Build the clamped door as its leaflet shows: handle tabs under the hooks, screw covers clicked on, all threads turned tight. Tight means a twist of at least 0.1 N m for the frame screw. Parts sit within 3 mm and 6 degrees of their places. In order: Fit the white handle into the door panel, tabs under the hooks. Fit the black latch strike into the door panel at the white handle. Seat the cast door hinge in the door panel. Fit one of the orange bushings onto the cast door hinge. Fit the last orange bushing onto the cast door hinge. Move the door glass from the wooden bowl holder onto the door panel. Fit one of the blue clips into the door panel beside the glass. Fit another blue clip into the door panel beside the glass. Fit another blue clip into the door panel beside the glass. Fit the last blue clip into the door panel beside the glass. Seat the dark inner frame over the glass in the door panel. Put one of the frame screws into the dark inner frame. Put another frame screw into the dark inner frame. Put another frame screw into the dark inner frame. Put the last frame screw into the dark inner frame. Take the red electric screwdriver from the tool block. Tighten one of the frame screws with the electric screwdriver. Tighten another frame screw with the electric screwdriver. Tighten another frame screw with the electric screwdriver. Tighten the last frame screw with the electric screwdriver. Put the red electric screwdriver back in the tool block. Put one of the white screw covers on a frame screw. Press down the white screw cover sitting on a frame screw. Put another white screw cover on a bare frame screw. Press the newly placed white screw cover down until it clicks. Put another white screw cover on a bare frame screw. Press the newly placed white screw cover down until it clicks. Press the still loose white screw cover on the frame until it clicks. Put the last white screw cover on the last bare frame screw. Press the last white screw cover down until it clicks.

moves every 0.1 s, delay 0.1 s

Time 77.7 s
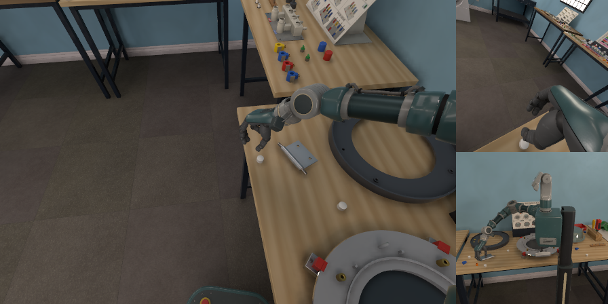C555 R515634348487598483422501562030t515524624i523569625m506569625r490541566l479539559e595555290

R524508500504469497500
R525507500504469497500
R525507500505469497500
R525507499506469498500
R525507499505469499500e491506506
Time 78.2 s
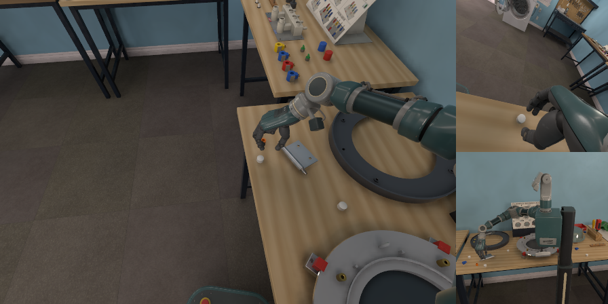C555 R529638349501599488401503513030t515524624i523569625m506569625r490541566l479539559e594565289

R526507499505470499500e490505508
R525507500505470500500e490504507
R522507499505473500500
R520505500504477499500
R514503500503483499500
